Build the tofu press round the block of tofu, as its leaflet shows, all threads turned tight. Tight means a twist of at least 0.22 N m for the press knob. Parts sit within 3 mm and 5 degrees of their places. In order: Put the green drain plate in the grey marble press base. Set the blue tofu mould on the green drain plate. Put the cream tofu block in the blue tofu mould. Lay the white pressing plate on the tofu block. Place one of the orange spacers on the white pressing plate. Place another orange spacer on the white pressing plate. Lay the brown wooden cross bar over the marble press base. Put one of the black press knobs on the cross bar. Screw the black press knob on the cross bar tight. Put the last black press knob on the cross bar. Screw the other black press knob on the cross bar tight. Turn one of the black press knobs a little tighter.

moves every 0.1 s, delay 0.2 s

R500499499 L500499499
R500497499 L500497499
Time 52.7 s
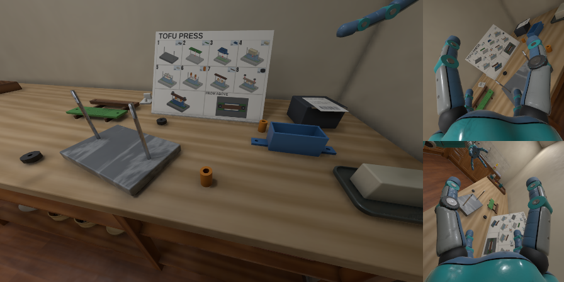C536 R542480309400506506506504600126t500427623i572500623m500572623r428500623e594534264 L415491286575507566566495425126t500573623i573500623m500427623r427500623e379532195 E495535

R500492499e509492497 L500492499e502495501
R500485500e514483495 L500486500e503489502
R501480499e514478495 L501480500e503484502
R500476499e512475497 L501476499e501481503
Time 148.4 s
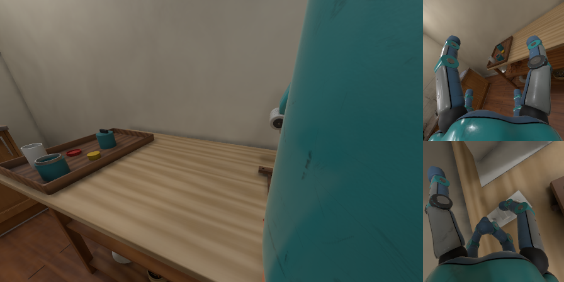C524 R601574382570571497429570504059t500411614i522500623m500483579r478500623e575471353 L402494190489507599599495512126t500573623i573500623m500427623r427500623e456539111 E440523

hold
R500500499
hold
hold
R500499500
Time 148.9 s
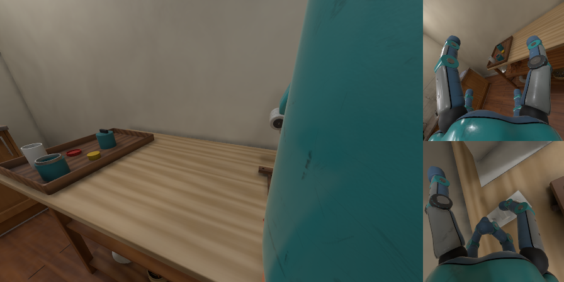C524 R601575382570571497429570504059t500411614i522500623m500483579r478500623e575471353 L402494190489507599599495512126t500573623i573500623m500427623r427500623e455539111 E440523

hold
R500500500
R501507500499500500500
R502513499499501500500
R501516500499501500500
R500517500
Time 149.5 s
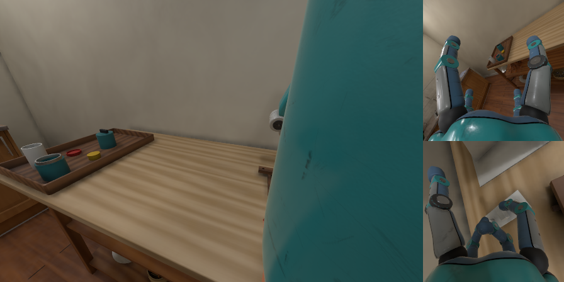C524 R601578382570571496429570504059t500411614i522500623m500483579r478500623e574474353 L402494190489507599599495512126t500573623i573500623m500427623r427500623e455539111 E440523

R500515499
R501511499
R500505500
R500501500
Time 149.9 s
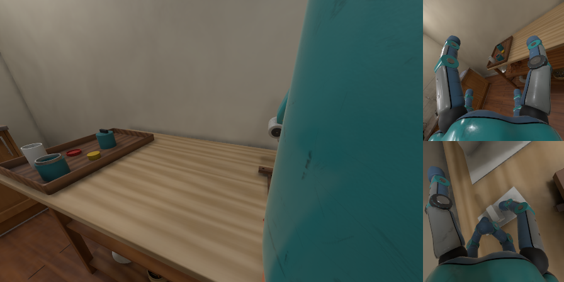C524 R602585382570571495429570504059t500411614i522500623m500483579r478500623e572481354 L402494190489507599599495512126t500573623i573500623m500427623r427500623e456539111 E440523

hold
hold
Ri492500500r508500500
Ri491500501r509500501
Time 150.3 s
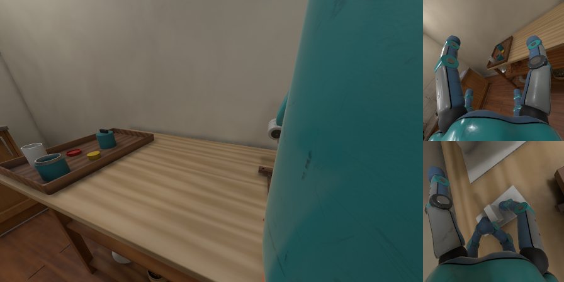C524 R601585382570571496429570504059t500411614i522500623m500483579r478500623e572481354 L402494190489507599599495512126t500573623i573500623m500427623r427500623e455539111 E440523

Ri491500501r509500501
Ri489500499r511500499
Ri491500498r509500498
Ri489500496r511500496
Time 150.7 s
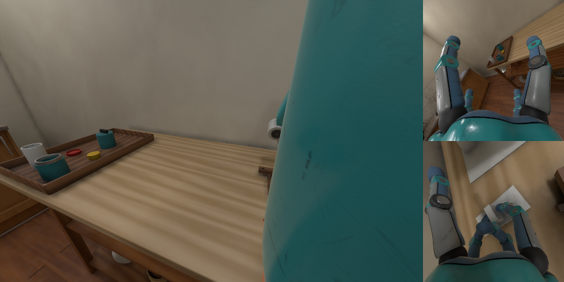C524 R601585382570571496429570504059t500411614i512500625m500483579r487500625e572481354 L402494190489507599599495512126t500573623i573500623m500427623r427500623e455539111 E440523

Ri487500494r513500494
hold
hold
R500490500
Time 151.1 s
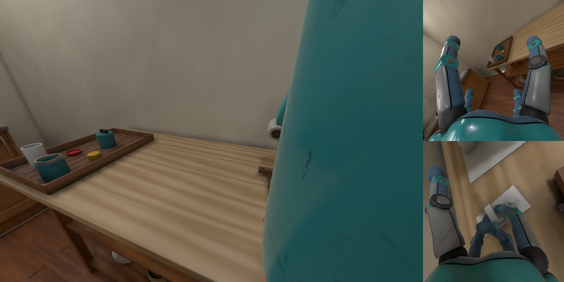C524 R601585382570571496429570504059t500411614i511500625m500483579r489500625e572481354 L402494190489507599599495512126t500573623i573500623m500427623r427500623e455539111 E440523

R500481500
R501476500
R501476500
R500480500
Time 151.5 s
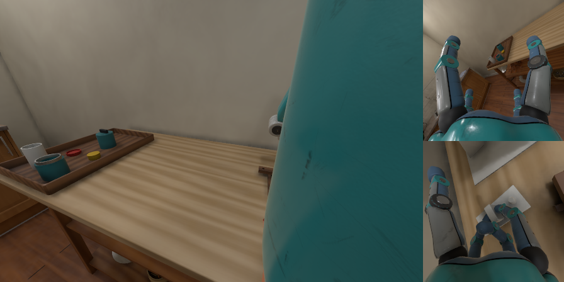C524 R602579382570571496429570504059t500411614i511500625m500483579r489500625e574475353 L402494190489507599599495512126t500573623i573500623m500427623r427500623e455539111 E440523

R500485500
R500492500
hold
R500499499
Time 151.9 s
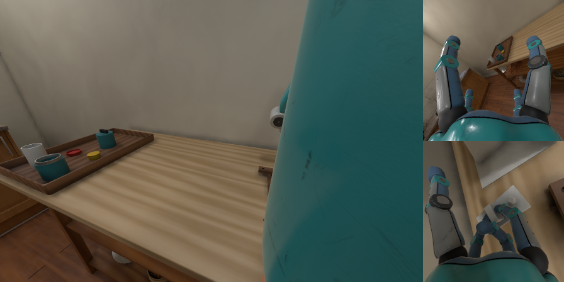C524 R602573382570571496429570504059t500411614i511500625m500483579r489500625e576470352 L402494190489507599599495512126t500573623i573500623m500427623r427500623e455539111 E440523

hold
hold
hold
Re503502499
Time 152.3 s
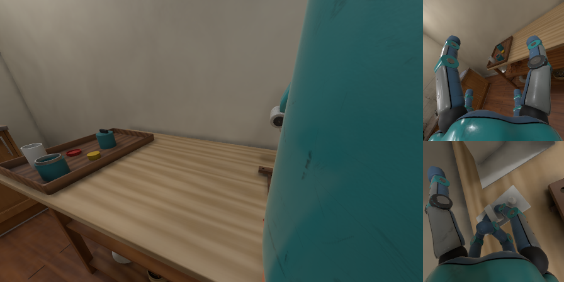C524 R601573382570571496429570504059t500411614i511500625m500483579r489500625e576470352 L402494190489507599599495512126t500573623i573500623m500427623r427500623e455539111 E440523

Re507503497
R501499500
Re507504497
hold
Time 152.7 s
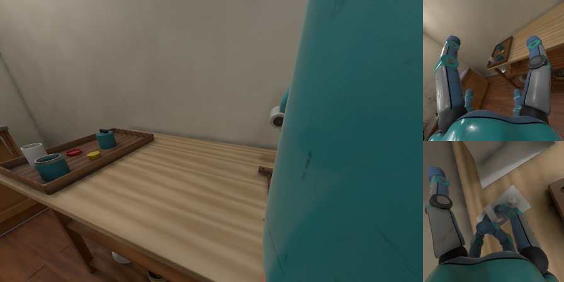C524 R602573382570571495429570504059t500411614i511500625m500483579r489500625e577471352 L402494190489507599599495512126t500573623i573500623m500427623r427500623e455539111 E440523

Re508506497
hold
Re508504496
R499499500500500500500e508506496 L500499499
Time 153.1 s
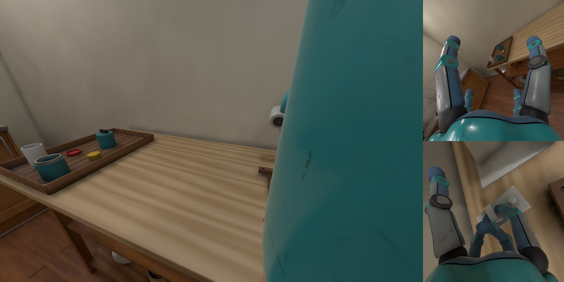C524 R602573382570571495429570504059t500411614i511500625m500483579r489500625e581473350 L402494190489507599599495512126t500573623i573500623m500427623r427500623e456539111 E440523

Re510508495
hold
R501498500e509506495
Re512509493
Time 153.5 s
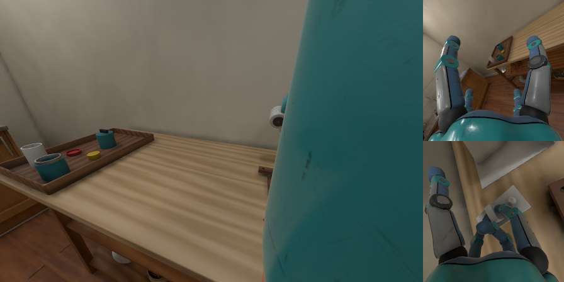C524 R602573382570571495429570504059t500411614i511500625m500483579r489500625e584475348 L402494190489507599599495512126t500573623i573500623m500427623r427500623e455539111 E440523

Re512509492
Re511509494
Re511512493
R499495499e511509493
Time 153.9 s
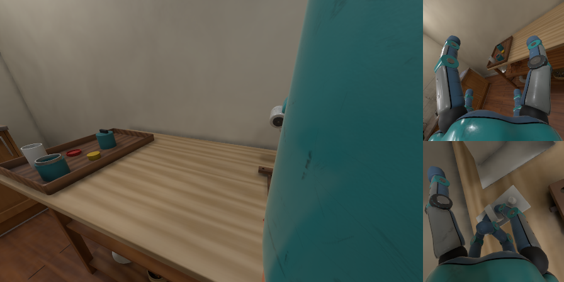C524 R601573382570571495429570504059t500411614i511500625m500483579r489500625e589479346 L402494190489507599599495512126t500573623i573500623m500427623r427500623e455539111 E440523

R496483498e503490497
R490471497
R479463495
R469462490
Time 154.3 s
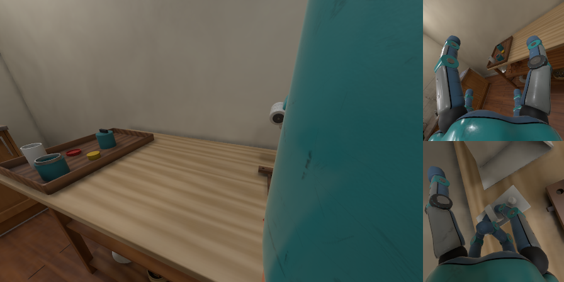C524 R599566381570571496429570504059t500411614i511500625m500483579r489500625e590474344 L402494190489507599599495512126t500573623i573500623m500427623r427500623e455539111 E440523

R462462488
R459467487500500500500e453453508 L500499500
R457470486e456462504
R456472486e469473500
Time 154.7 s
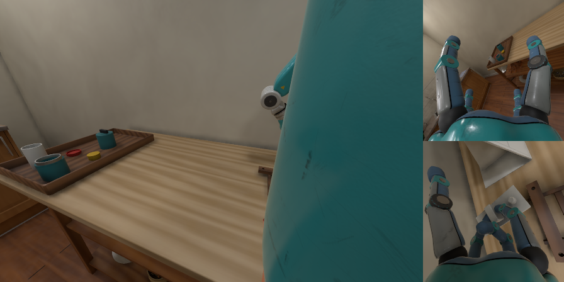C524 R584551377570571496429570504059t500411614i511500625m500483579r489500625e575453348 L402494190489507599599495512126t500573623i573500623m500427623r427500623e456539111 E440523

R456473486
R457475486
R456477486
R459480486
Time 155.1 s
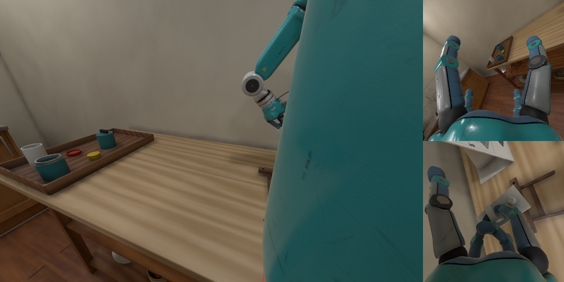C524 R564540370570571496429570504059t500411614i511500625m500483579r489500625e564444347 L402494190489507599599495512126t500573623i573500623m500427623r427500623e456539111 E440523

R468485489
R479490493
R491495497
hold
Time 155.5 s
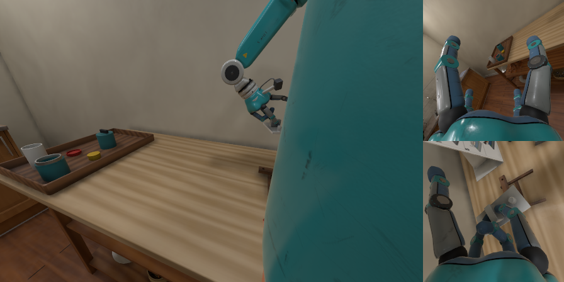C524 R550533365570571496429571504059t500411614i511500625m500483579r489500625e555440347 L402494190489507599599495512126t500573623i573500623m500427623r427500623e456539111 E440523

hold
hold
hold
B498500497
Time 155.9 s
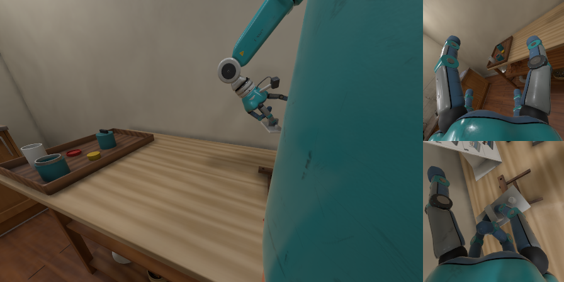C524 R550533365570571496429571504059t500411614i511500625m500483579r489500625e555440347 L402494190489507599599495512126t500573623i573500623m500427623r427500623e456539111 E440523

B492500489
B485500479
R505498497 B479500471
B472499462
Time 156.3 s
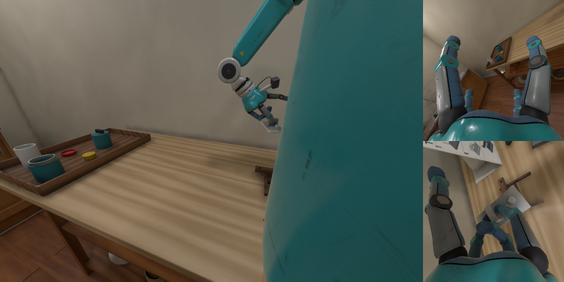C524 R550533365571571495429571504059t500411614i511500625m500483579r489500625e556440346 L402494190489507599599495512126t500573623i573500623m500427623r427500623e456539111 E440523

L501499500 B466498453
R501499500 L500499501 B461499440
L501498500 B457499429
B452498422
